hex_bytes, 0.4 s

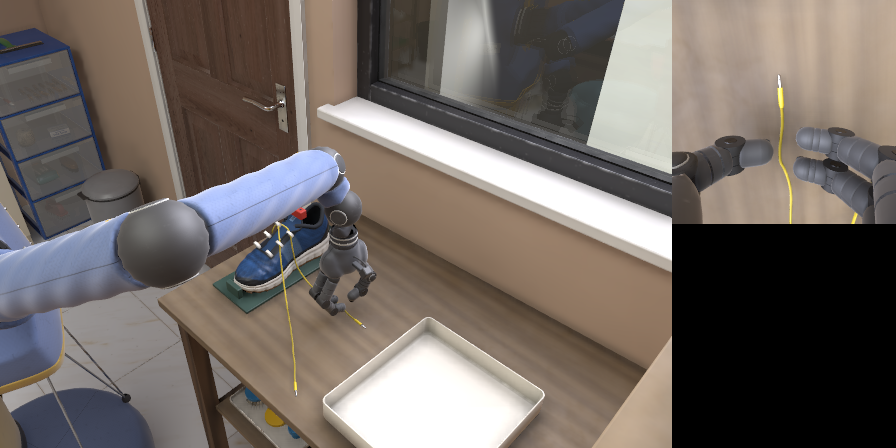R 3 928 965, 0 100 0, -83 0 -55, 19, tips 0 -21 159, 15 20 160, -15 20 160. Base. Camera 961, -1 59 81, 100 2 0

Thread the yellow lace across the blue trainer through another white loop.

7D98028107F97FF6A3E12800800800800800800800800800800800800
